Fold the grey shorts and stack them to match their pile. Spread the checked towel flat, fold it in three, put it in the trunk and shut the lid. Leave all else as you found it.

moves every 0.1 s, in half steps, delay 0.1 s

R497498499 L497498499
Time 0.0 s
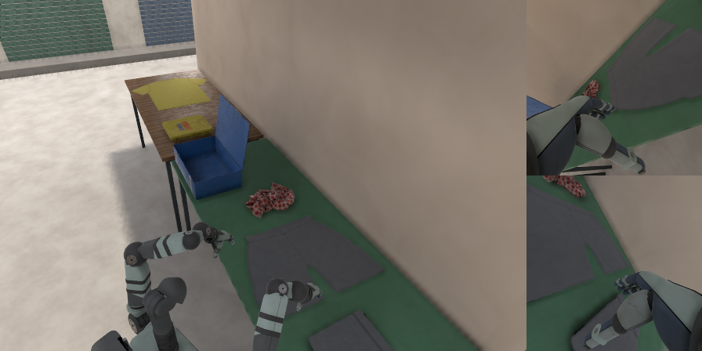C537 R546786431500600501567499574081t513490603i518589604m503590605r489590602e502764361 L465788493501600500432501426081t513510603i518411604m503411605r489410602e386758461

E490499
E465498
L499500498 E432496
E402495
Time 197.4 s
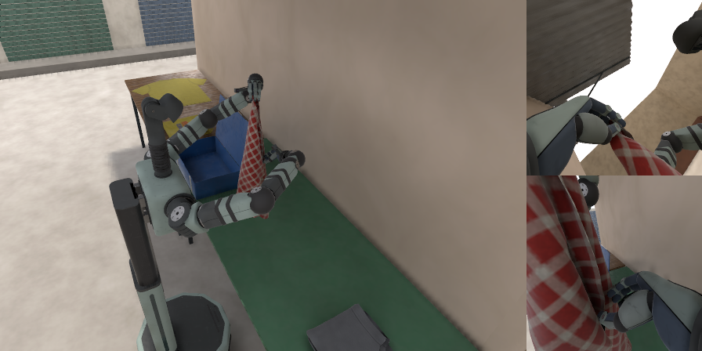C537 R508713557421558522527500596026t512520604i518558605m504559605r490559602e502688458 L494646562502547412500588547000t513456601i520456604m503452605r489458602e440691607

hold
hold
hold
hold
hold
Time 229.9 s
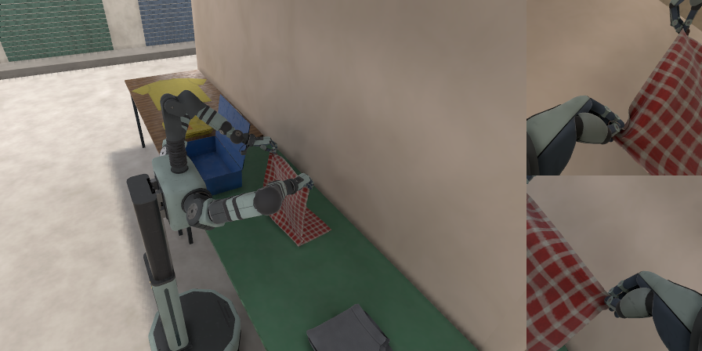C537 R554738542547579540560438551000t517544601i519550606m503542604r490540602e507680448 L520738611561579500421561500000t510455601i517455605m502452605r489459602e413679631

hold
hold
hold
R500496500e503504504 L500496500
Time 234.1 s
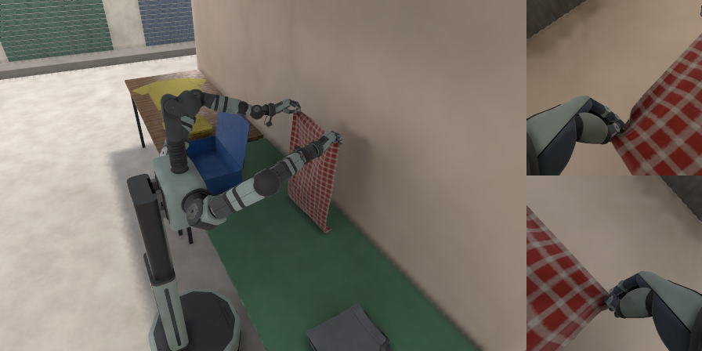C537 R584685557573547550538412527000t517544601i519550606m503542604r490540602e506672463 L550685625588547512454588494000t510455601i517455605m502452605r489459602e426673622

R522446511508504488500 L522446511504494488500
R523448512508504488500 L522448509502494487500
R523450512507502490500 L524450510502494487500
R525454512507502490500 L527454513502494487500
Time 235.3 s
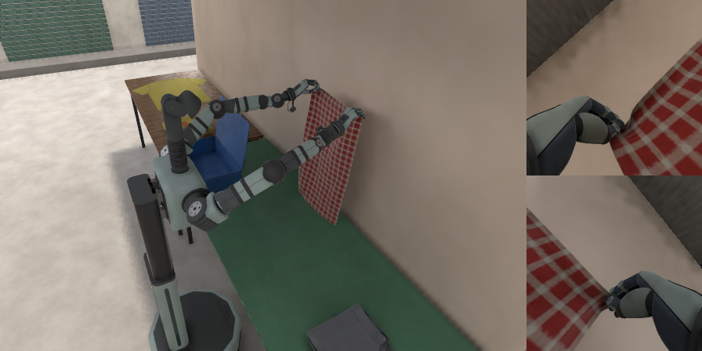C537 R606664568582526550522403513000t517544601i519550606m503542604r490540602e511680486 L572664636594526523475597494000t510456601i517455605m502452605r489459602e450681613

R523522512499504502500 L522522509500496500500
R514526507 L513526506499496502500
R507524504499502502500t500519489 L507524504
R502516501 L501514503499498502500
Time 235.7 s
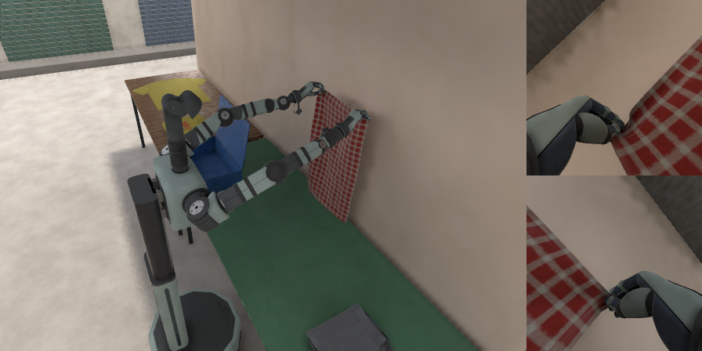C537 R612668571583527549523404514000t517544601i519550606m503542604r490540602e513687495 L578668639593527525474596493000t510456601i517455605m502452605r489459602e458689609

L496506498
Rm501495497
Rr500499500
R494498495
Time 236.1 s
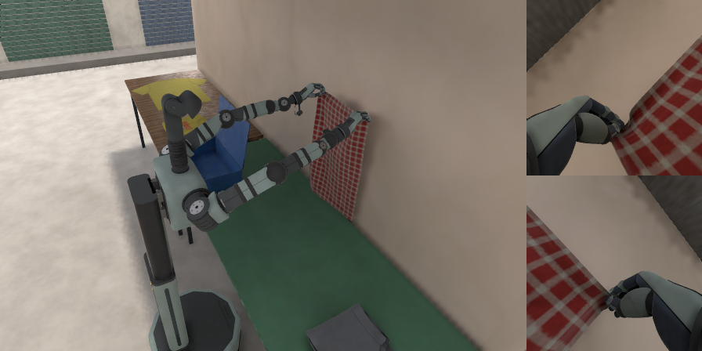C537 R612670571583527548524404514000t517545601i519550607m504542604r490540602e514689497 L579670639593528525473596493000t510456601i517455605m502452605r489459602e460691608

hold
hold
hold
hold
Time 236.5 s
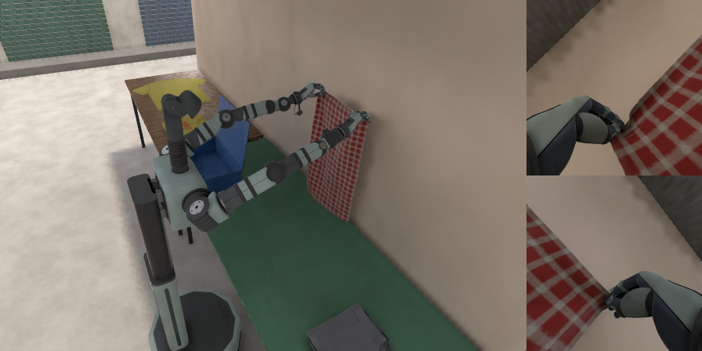C537 R612670571583527548524404514000t517545601i519550607m504542604r490539602e514689497 L579670639593528525473596493000t510456601i517455605m502452605r489459602e460691608

hold
hold
hold
hold
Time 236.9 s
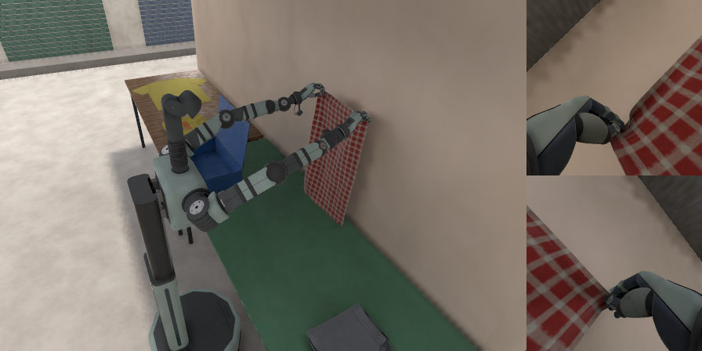C537 R612670571583527548524404514000t517544601i519550607m504542604r490539602e514689497 L579670639593528525473596493000t510456601i517455605m502452605r489459602e460691608

hold
hold
hold
hold
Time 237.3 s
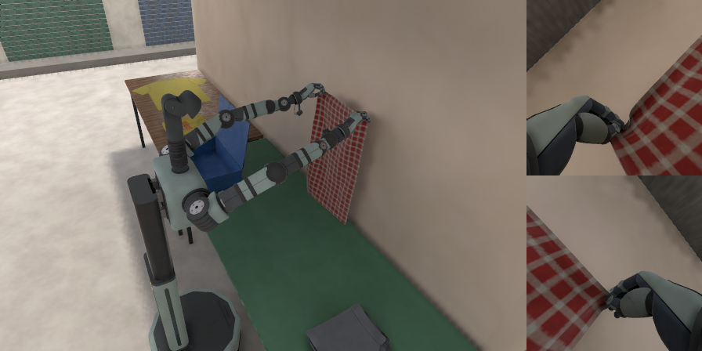C537 R612670571583527548524404514000t517544601i519550607m504542604r490539602e514689497 L579670639593528525473596493000t510456601i517455605m502452605r489459602e460691608

hold
hold
hold
hold
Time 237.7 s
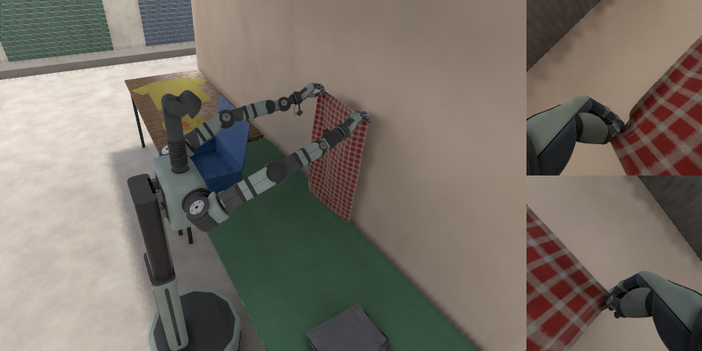C537 R612670571583527548524404514000t517544601i519550607m504542604r490539602e514689497 L579670639593528525473596493000t510456601i517455605m502452605r489459602e460691608

hold
hold
hold
hold
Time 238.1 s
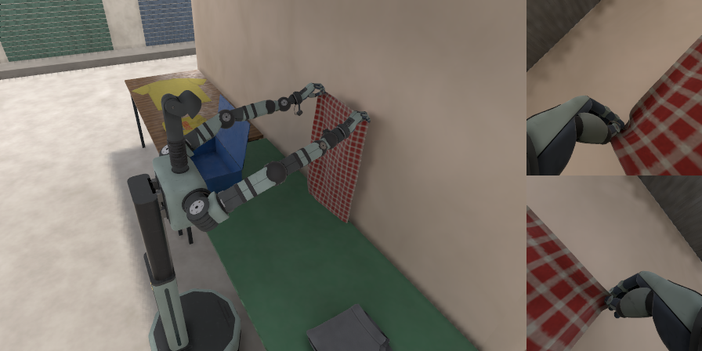C537 R612670571583527548524404514000t517544601i519550607m504542604r490539602e514689497 L579670639593528525473596493000t510456601i517455605m502452605r489459602e460691608

hold
hold
hold
hold
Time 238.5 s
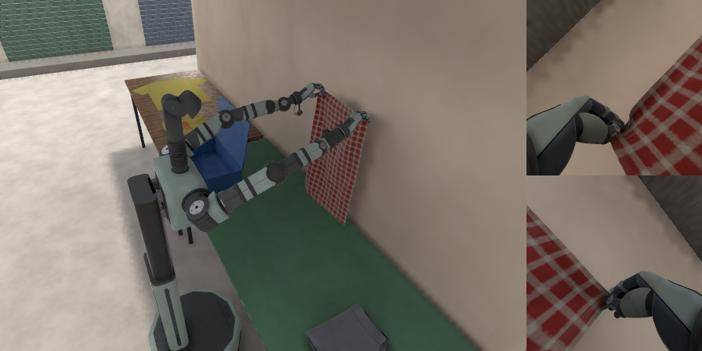C537 R612670571583527548524404514000t517544601i519550607m504542604r490539602e514689497 L579670639593528525473596493000t510456601i517455605m502452605r489459602e460691608

hold
R491504496499500502500 L489504495499502502500
R486510493 L486510493
R483516489498498504500 L481516493500502504500
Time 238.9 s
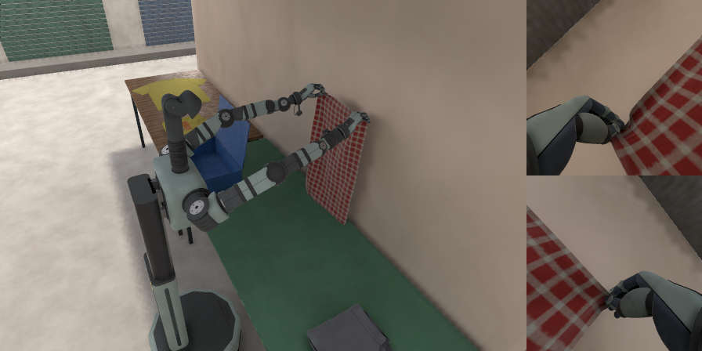C537 R612671571583528548524404514000t517545601i519550607m504542604r490539602e514688496 L579671639593528524473596493000t510456601i517455605m502452605r489459602e459691609

R481520488497498505500 L479520492500504504500
R479522488497498505500 L477522488497504505500
R478524487497498505500 L475524488496504507500
R475524488495496506500 L472524489498504508500
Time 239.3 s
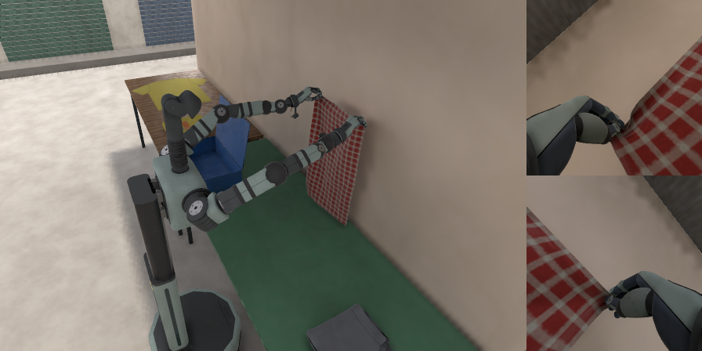C537 R608676569581532549528405516000t517544601i519550607m504542604r490539602e513684488 L574676637592533521468594492000t510456601i517455605m502452605r489459602e452685613

R473522487495496506500 L472524489498506508500
R472520484494496508500 L470522488498506508500
R472520484496496509500 L471520486498506508500
R472520484496496507500 L471518486498506508500
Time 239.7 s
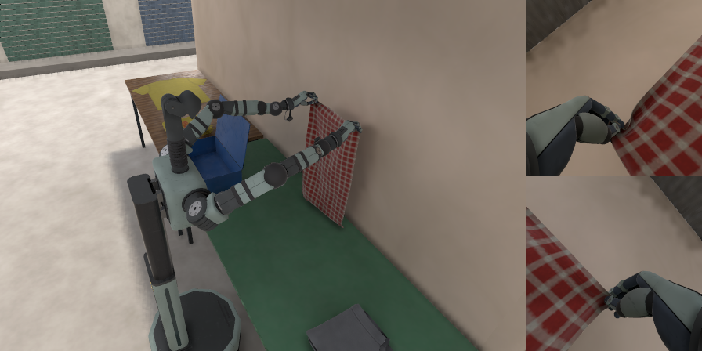C537 R603681566578539550533408521000t517544601i519550607m504542604r490539602e512680481 L569681635591538517462592493000t510456601i517455605m502452605r489459602e446682617

R473522487496494507500 L473520487497506510500
R473520487495496506500e501500476 L473522487500506509500e481500515
R474522485495498506500 L473522487501504507500
R473522487495498506500 L472524489499504506500
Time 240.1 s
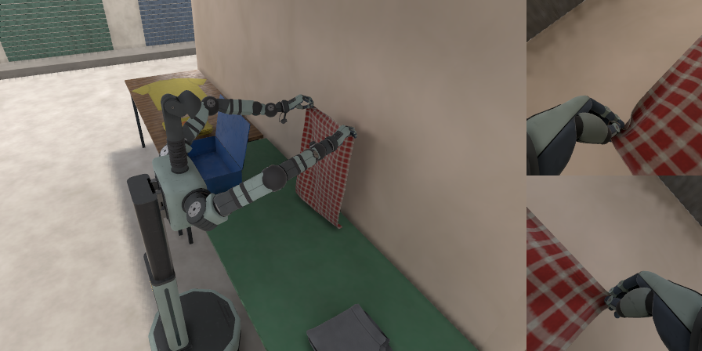C537 R598686563574544551536410525000t517545601i519550607m504542604r490539602e512679474 L564686632589544514457590494000t510456601i517455605m502452605r489459602e440680620

R473522487496498504500 L473522487498504508500
R474522485497498505500 L473522487498504508500
R476522486497496505500 L475522488499504506500
R478520487497496505500 L477520488499502506500
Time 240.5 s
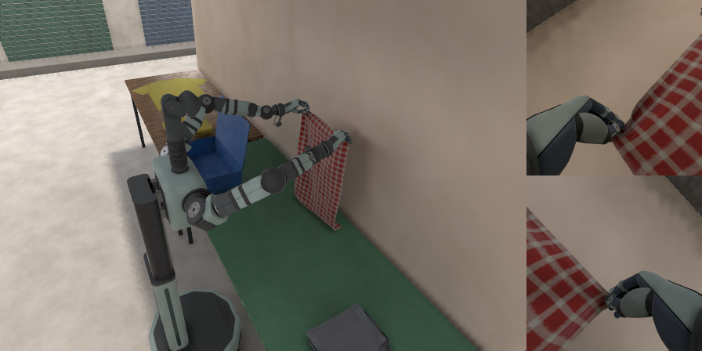C537 R593691561572548551539412528000t517545601i519550607m504542604r490539602e511678469 L559691630587548511452588494000t510456601i517455605m502452605r489459602e435678622

R478520489496498504500 L478518489499502506500
R482516491496500504500 L482514491500502504500
R487510494498500504500 L485510495
R493504496 L491506496499502502500
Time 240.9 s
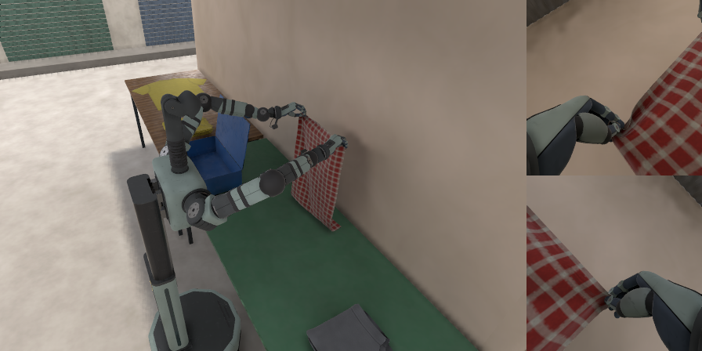C537 R589695559570551550542414530000t517545601i519550607m504542604r490539602e510677467 L555695628585551510449586495000t510456601i517455605m502452605r489459602e432677623

hold
hold
hold
hold
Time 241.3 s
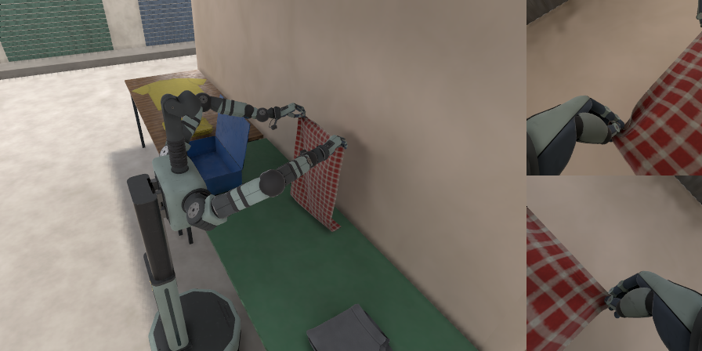C537 R589695559569552550542414530000t517545601i519550607m504542604r490539602e510677467 L555696628585552509449586495000t510456601i517455605m502452605r489459602e432678623

R489506495499498502500 L489506495501500503500
R482516491496498503500 L482514491500500504500
R478524487496500504500 L476522490499502506500
R471528486495500506500 L470528488499504506500
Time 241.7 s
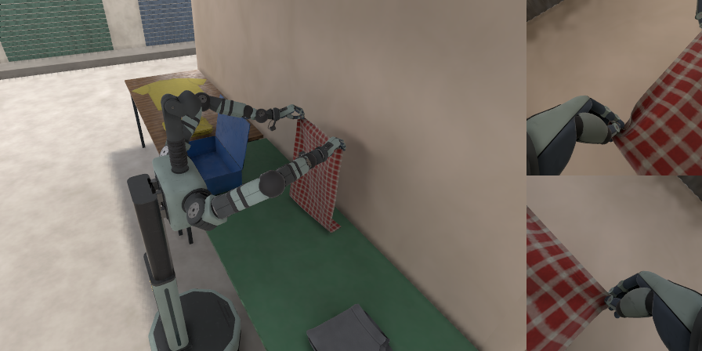C537 R587699558568554550543416532000t517545601i519550607m504542604r490539602e510677465 L553699627584554508446584495000t510456601i517455605m502452605r489459602e430677624

R468534484494498508500 L468536484500504509500
R466540483494498508500 L466540483499504511500
R464544482494498508500 L464542482499504511500
R464542482494498508500 L464542482499504511500
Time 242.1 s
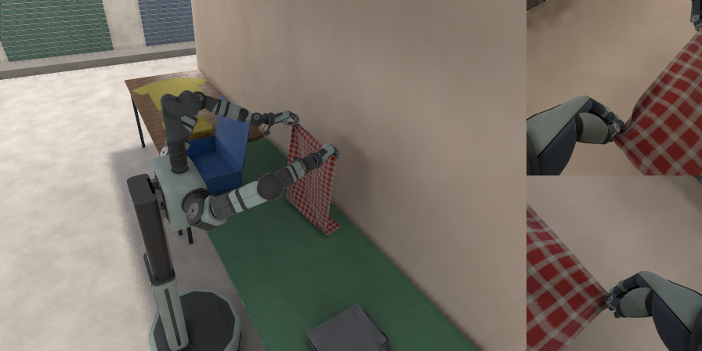C537 R580707555564560548547420536000t517545601i519550607m504542604r490539602e509677460 L546707623580560506440580496000t510456601i517455605m502452605r489459602e426677626

R466542483493498510500 L465542485498504513500
R466542483493498510500e502508483 L466542483498504513500
R466544483493498510500e503510484 L466542483501504512500
R467544481493498510500 L466542483501504512500
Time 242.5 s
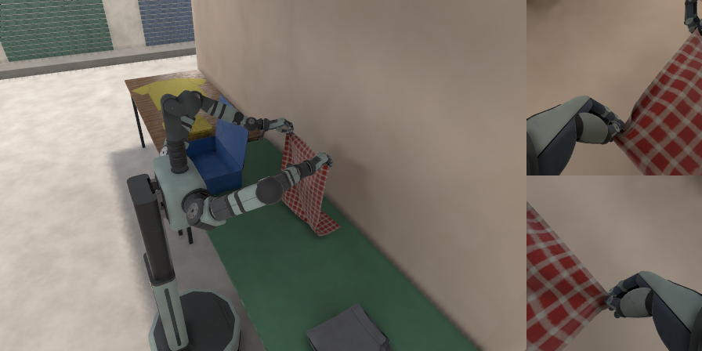C537 R574716552560565546552424540000t517545601i519550607m504542604r490539602e508677457 L540716621575566503434575497000t510456601i517455605m502452605r489459602e423677627

R468544484492498512500 L466542483500504513500e489508508
R468542484492498512500 L466544483499502515500
R468542484490498511500 L468542484499502515500
R468542484490498511500 L468542484500502513500
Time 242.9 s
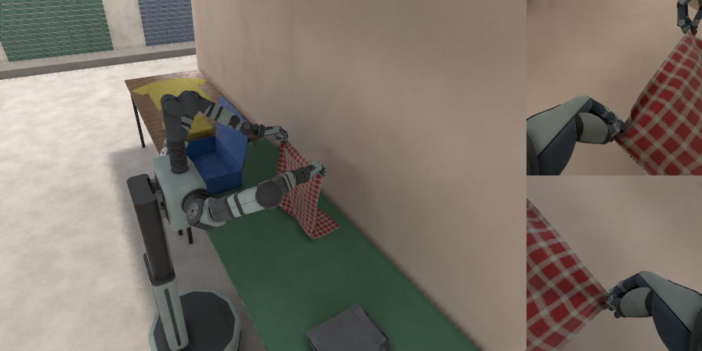C537 R566727548553574542557432546000t517545601i519550607m504542604r490539602e508678453 L532727617568574502426568498000t510456601i517455605m502452606r489459602e419677628

R468544484490498511500 L468544484500502513500
R470544485493498510500 L470544485500502513500
R471542486493498510500 L471540486500502513500
R473536487493498510500 L473536487500502513500
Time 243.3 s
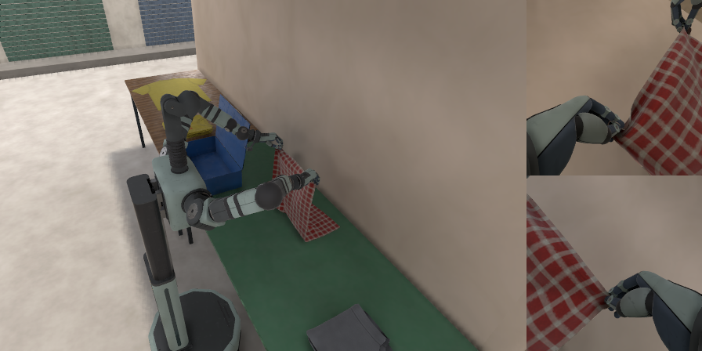C537 R560735546547579539561439550000t517545601i519551607m504541603r490539602e508679453 L527735614561579501421561500000t510455601i517455605m502452606r489459602e418678629

R478528489494498508500 L479528488500502509500
R485522490496498504500 L483522489499500506500
R489512495
Ri497477490
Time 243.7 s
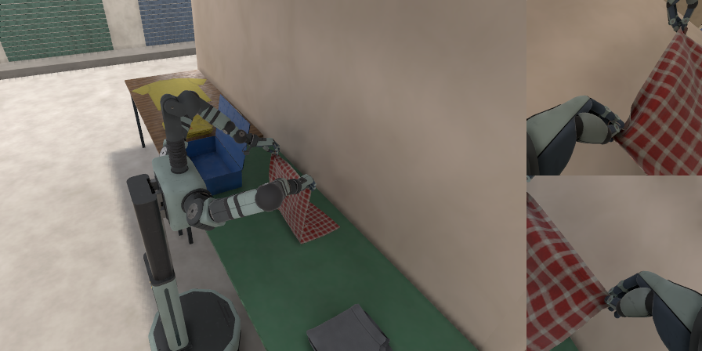C537 R556742544543583536563444554000t517545601i519551607m504541603r490539602e508679452 L523741612556583500417556500000t510455601i517455605m502452606r489459602e418678629

R498498499
hold
hold
B496500500
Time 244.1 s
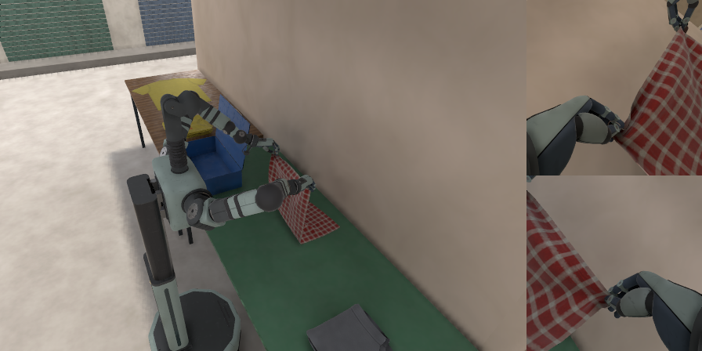C537 R557742544543583536563444554000t518546601i520551607m504540603r490539602e508679452 L523741612556583500417556500000t510455601i517455605m502452606r489459602e418678629

L496500498 B484500500
L495498497 B468500500
B454500499
B449500499
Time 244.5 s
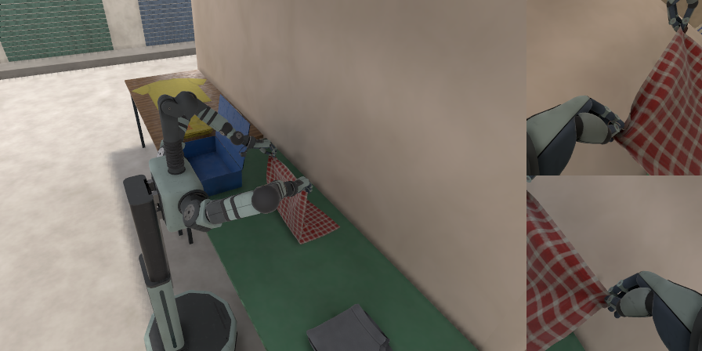C537 R548742539542583536563444554000t518546601i520551607m504540603r490539602e497679446 L514742608556583500417556500000t510455601i517455605m502452606r489459602e406677624

B452501500
B464501500
B480500500
hold
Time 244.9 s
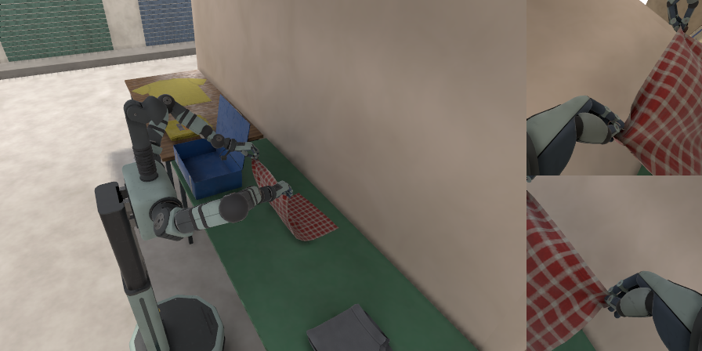C537 R529740530544582537563443553000t518546601i521551607m504540603r490539602e483680440 L496740599557582500418557500000t510455601i517455605m502452606r489459602e393678617

hold
hold
hold
hold
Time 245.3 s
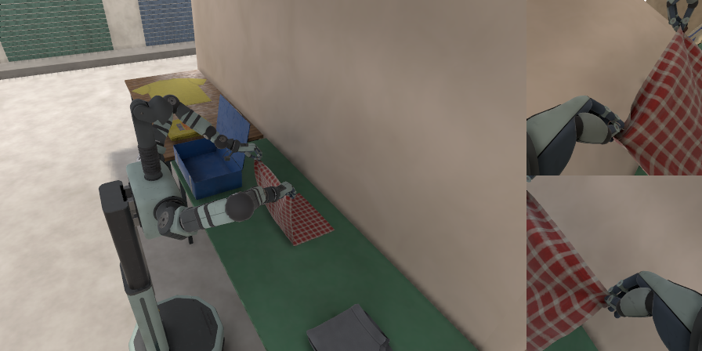C537 R534743532542583536564444554000t518546601i521551607m504540603r490539602e484680440 L500743601555583500417555500000t510455601i517455605m502452606r489459602e394678617

hold
hold
hold
hold
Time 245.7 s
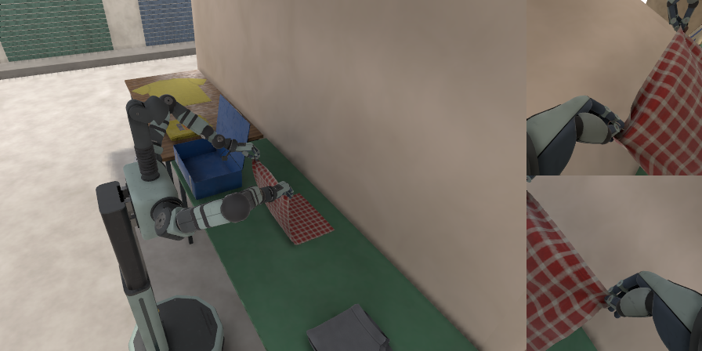C537 R531741531543583536563444553000t518546601i521551607m504540603r490539602e483679440 L498741600556583500417556500000t510455601i517455605m502452606r489459602e393678617

hold
hold
hold
R493506496 L493506496
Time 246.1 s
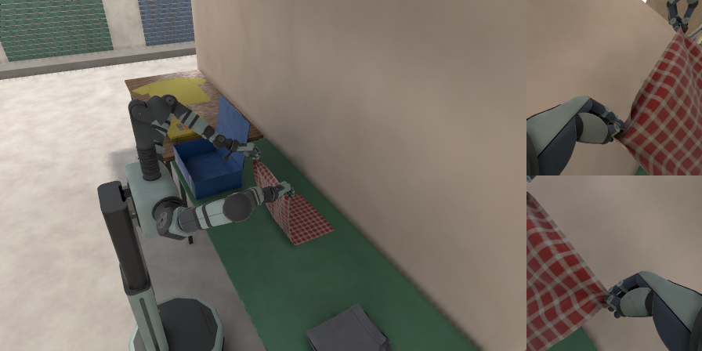C537 R532742531543583536563444553000t518546601i521551607m504540603r490539602e483679440 L498741600556583500417556500000t510455601i517455605m502452606r489459602e393678617

R493520496499500502500 L493520496499500502500
R491532496 L491532496500500504500
R487538494498498504500 L487538494
R484544492496498503500 L482544491501500503500
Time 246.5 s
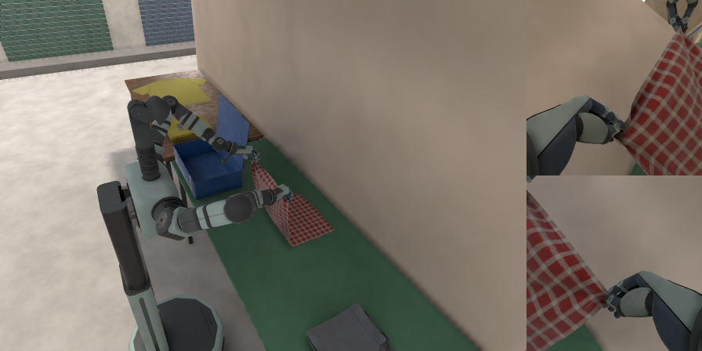C537 R531747531542583536564445554000t518546601i521551607m504540603r490539602e485681440 L497746599555584500416555500000t510455601i517455605m502452606r489459602e394679618

R480546490496498503500 L478546489500500504500
R478548489 L478546489500500504500
R478548489498498504500 L478548489500500504500
R478548489 L478548489500500504500
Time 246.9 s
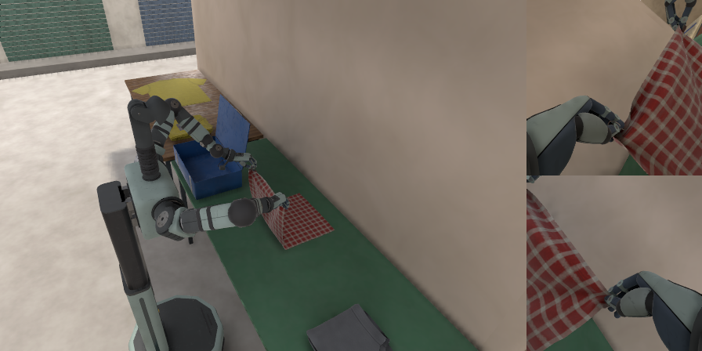C537 R526758529539585534564448556000t518546601i521551607m504540603r490539602e488687440 L493758597552585500415552500000t510455601i517455605m502452606r489459602e397685620

R477546489496498503500 L478546489500500504500
R477546489496500503500 L477544489
R474544489498498504500 L475544488500500504500
R474544489498498504500 L475546488
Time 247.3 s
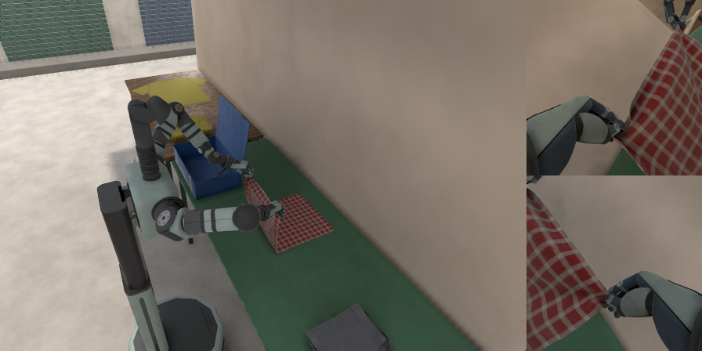C537 R522768527537587533565450558000t518546601i521551607m504540603r490539602e491693441 L488768595549587500413549499000t510455601i517455605m502452606r489459602e399690623

R475544488496498503500e513536500 L475544488500500504500
R475544488496498503500 L473542487500500504500
R473542487 L474542485
R471542486499498502500 L472542484
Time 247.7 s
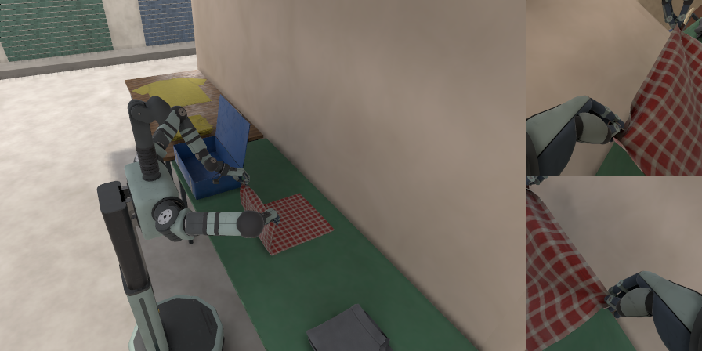C537 R517777525535588532565453559000t518546601i521551607m504540603r490539602e494700441 L483778593547588500412547499000t510455601i517455605m502452606r489459602e401697625

R469542485 L471540486501500503500
R469540485499498502500 L469538487
R468540484 L469538485
R467540486 L468540484
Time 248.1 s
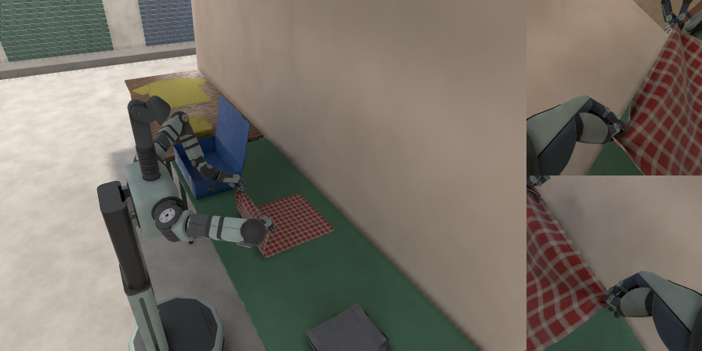C537 R512785522534589531565454560000t518546601i521551607m504540603r490539602e495707441 L478785590546589500411546499000t510455601i517455605m502452606r489459602e402703626

R465540485500498500500 L466540483
R466538483499498502500 L466538483499500502500
R464536482 L464536482
R462536481500498500500 L464536482
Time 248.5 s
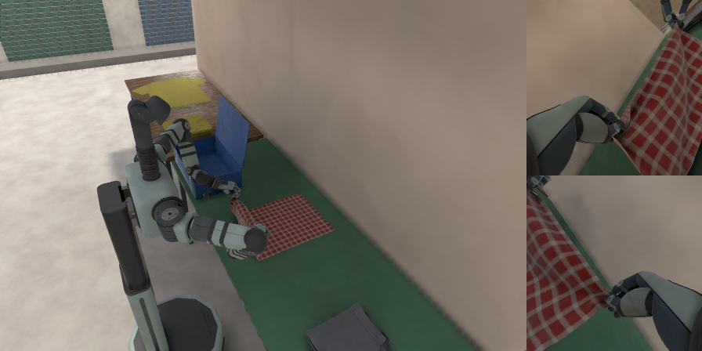C537 R504795518533589531565455561000t518546601i521551607m504540603r490539602e497722442 L471795587545589500411545499000t510455601i517455605m502452606r489459602e402716628

R461536481500498500500 L462536481
R462536481e487568487 L462536481502500501500
R461534483500498500500e480566477 L461534481501500503500
R462532481e477560471 L463530480
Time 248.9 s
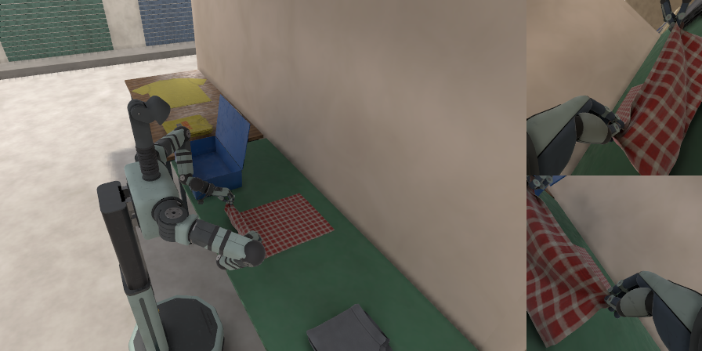C537 R496803515532590531565455562000t518546601i521551607m504540603r490539602e494737439 L463803583544590500410544499000t510455601i517455605m502452606r489459602e401727628

R466526483e477550473 L467526481
R471522486499500502500e480538481 L474522485
R478516489e486524488 L480516490
R487508494e492512494 L487508494
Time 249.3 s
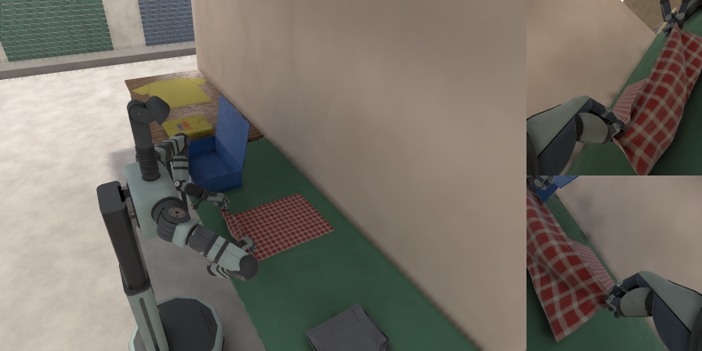C537 R491807512531590531565456562000t518546601i521551607m504540603r490539602e490744436 L458807580544590500410544499000t510455601i517455605m502452606r489459602e400734627

L495502497
hold
hold
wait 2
R496500500 L496500498
